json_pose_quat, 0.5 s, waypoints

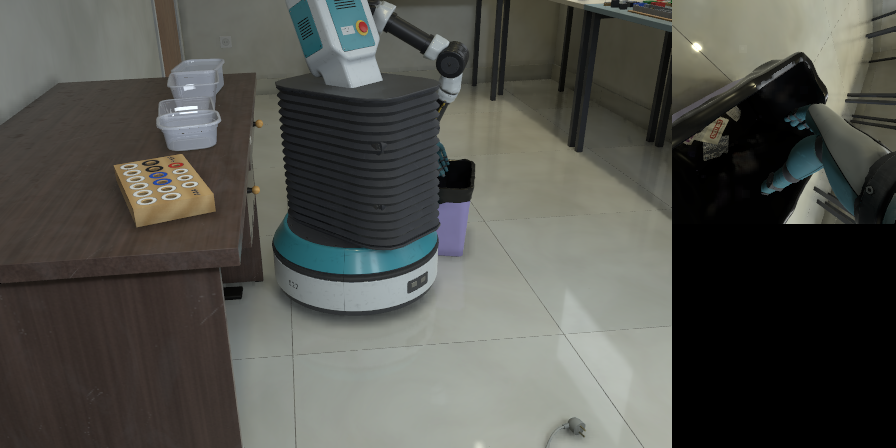R 5 -478 270, -53 -11 -84, 64 -70 -31, 96, tips 15 -12 123, 21 106 124, 4 106 125, -12 107 122, -28 104 102. Base. Camera -1388 1375 1141, 66 -62 -42, -69 -72 -3
{"arm": {"position": [0.005, -0.478, 0.270], "rotation": [0.055, -0.881, -0.381, 0.275], "gripper": 0.096, "thumb": [0.015, -0.012, 0.123], "index": [0.021, 0.106, 0.124], "middle": [0.004, 0.106, 0.125], "ring": [-0.012, 0.107, 0.122], "little": [-0.028, 0.104, 0.102]}, "base": [0.000, 0.000, 0.000]}

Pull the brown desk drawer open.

{"arm": {"position": [0.006, -0.477, 0.405], "rotation": [0.052, -0.882, -0.381, 0.272], "index": [0.021, 0.106, 0.125], "middle": [0.004, 0.107, 0.125], "little": [-0.028, 0.105, 0.102]}}
